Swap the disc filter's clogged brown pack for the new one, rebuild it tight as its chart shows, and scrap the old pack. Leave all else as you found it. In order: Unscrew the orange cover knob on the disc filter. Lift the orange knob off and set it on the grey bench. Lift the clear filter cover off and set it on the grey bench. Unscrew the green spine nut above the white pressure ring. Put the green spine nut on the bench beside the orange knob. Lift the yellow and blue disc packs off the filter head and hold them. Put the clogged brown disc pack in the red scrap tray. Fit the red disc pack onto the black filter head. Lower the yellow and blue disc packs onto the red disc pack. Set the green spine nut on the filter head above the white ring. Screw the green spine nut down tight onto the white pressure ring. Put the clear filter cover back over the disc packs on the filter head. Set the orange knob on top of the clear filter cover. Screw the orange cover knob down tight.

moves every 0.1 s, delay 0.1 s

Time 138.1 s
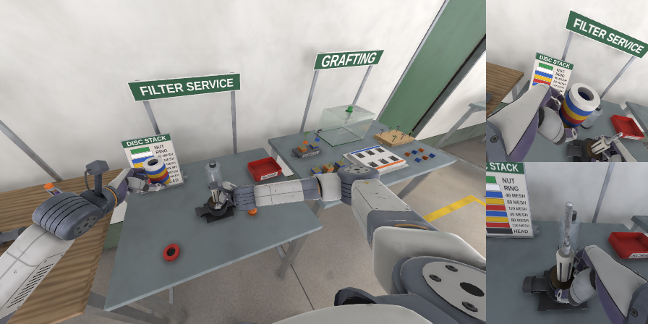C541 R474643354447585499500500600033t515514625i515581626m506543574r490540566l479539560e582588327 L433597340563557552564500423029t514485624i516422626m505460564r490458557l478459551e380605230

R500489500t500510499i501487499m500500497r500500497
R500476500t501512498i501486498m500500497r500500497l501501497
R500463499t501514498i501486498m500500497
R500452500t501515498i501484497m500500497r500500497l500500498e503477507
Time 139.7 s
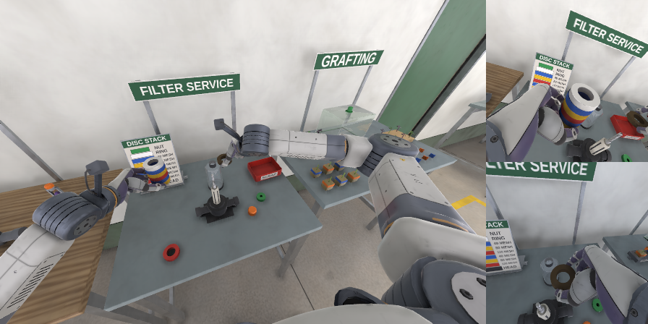C541 R487599370448585508516500599032t515514624i516578625m506545562r490542556l478542551e589565330 L433597340563557552564500423029t514485624i516422626m505460564r490458557l478459551e380605230

R534526542500513500500
R533532540500512499500e509508494
R532534539500512499500e505508496
R531534538500512499500e503508497
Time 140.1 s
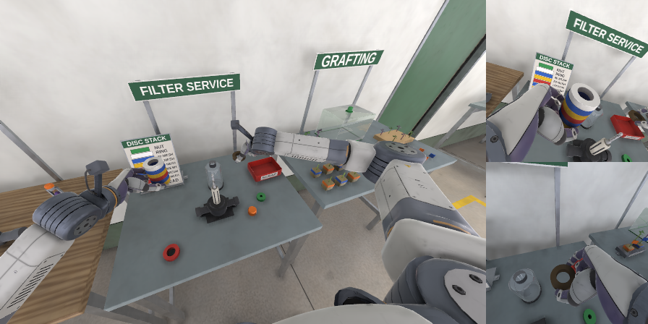C541 R500609386451586516532501595032t515514624i516578625m506545562r490542556l478542551e594568327 L433597340563557552564500423029t514485624i516422626m505460564r490458557l478459551e380605230

R531534538500512499500
R531534538500512499500
R531535538500512499500
R531535538500512500500
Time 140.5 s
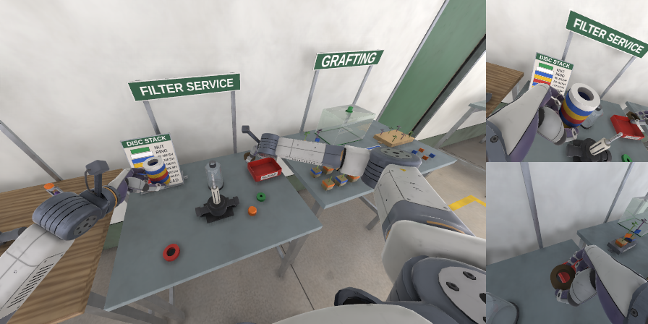C541 R513624403455586524548501588032t515514624i516578625m506545562r490542556l478542551e593573327 L433597340563557552564500423029t514485624i516422626m505460564r490458557l478459551e380605230

R530534537501512500500
R527535534501511500500e486512504
R522535528500509499500
R513530517500506499500
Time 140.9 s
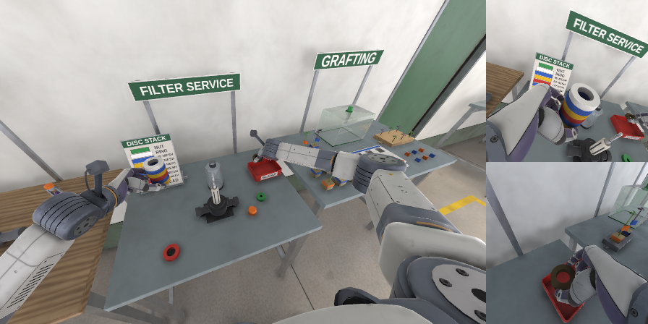C541 R523635416459586529559500581032t515514624i516578625m506545562r490542556l478542551e590577327 L433597340563557552564500423029t514485624i516422626m505460564r490458557l478459551e380605230

R506522507
R501511501
R501505499
hold
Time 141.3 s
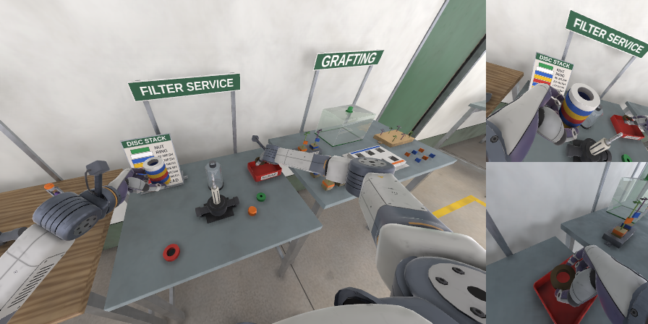C541 R525643419461587531562500578032t515514624i516578625m506545562r490542556l478542551e587581328 L433597340563557552564500423029t514485624i516422626m505460564r490458557l478459551e380605230

R499500500
hold
hold
hold
R500504500500499500500
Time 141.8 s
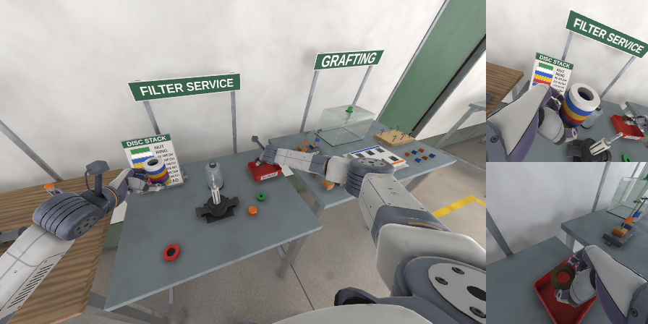C541 R525644419461587531562500578032t515514624i516578625m506545562r490542556l478542551e586581328 L433597340563557552564500423029t514485624i516422626m505460564r490458557l478459551e380605230

R500510501
R500522501
R500529501
R500531500e490512500
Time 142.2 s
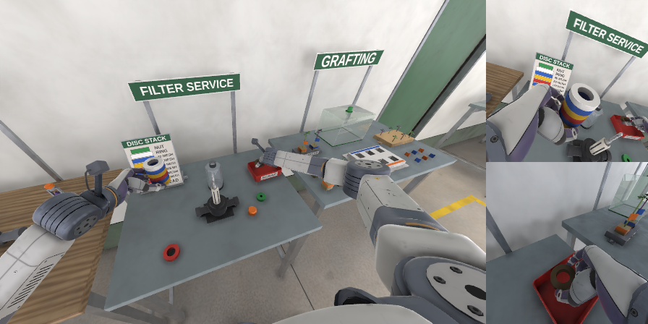C541 R525649419460587531561500579032t515514624i516578625m506545562r490542556l478542551e585583328 L433597340563557552564500423029t514485624i516422626m505460564r490458557l478459551e380605230

R500525500
R500519499
R501513499
R500507500
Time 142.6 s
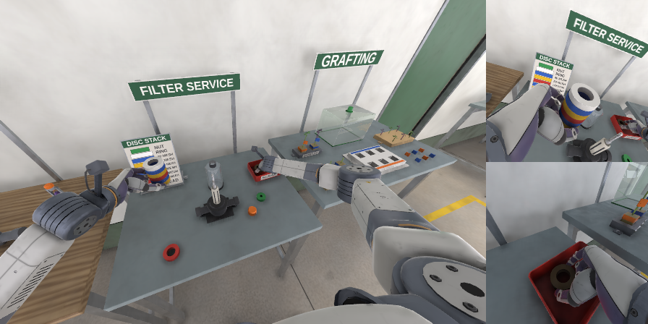C541 R525658419460587531561500579032t515514624i516578625m506545562r490542556l478542551e582587327 L433597340563557552564500423029t514485624i516422626m505460564r490458557l478459551e380605230

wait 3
Rt501513498i501486498r500501500
Rt500505500i500495500
Rt500499500i500501500r500499500
Rt500497500i500503500r500499500
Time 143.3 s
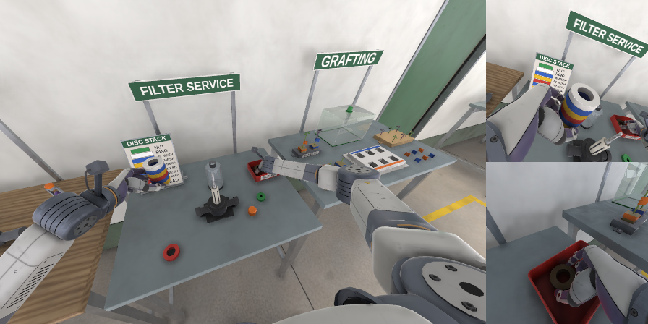C541 R525658419460586531561500579033t516514624i516578626m506545562r490543556l478542551e581588328 L433597340563557552564500423029t514485624i516422626m505460564r490458557l478459551e380605230

Rt500495500i500505500
Rt499489500i500512500m500499505r500499504l500499501
Rt498489500i499513500m500498507l501498505
Rt498490499i499512499m500499509r500499508l500499504
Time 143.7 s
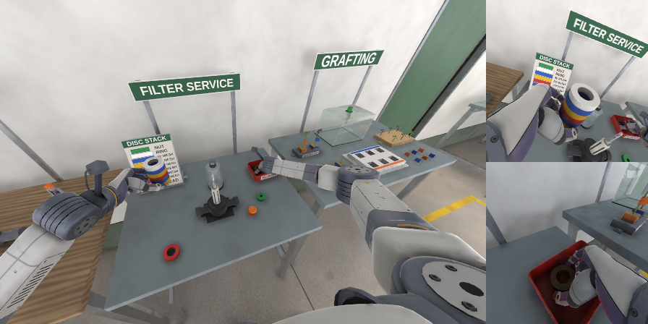C541 R525658419460586531561500579043t516507625i516586626m506544565r490541558l478541552e581588328 L433597340563557552564500423029t514485624i516422626m505460564r490458557l478459551e380605230

R501501499m500500506l500499503
R500495499t498500500m500501505r500500505l500499505
R500485499t499510501i500491501m500501501r500500501l501499503
R500467500500499500500t500518500i501483501m500500497r500500497l501500500
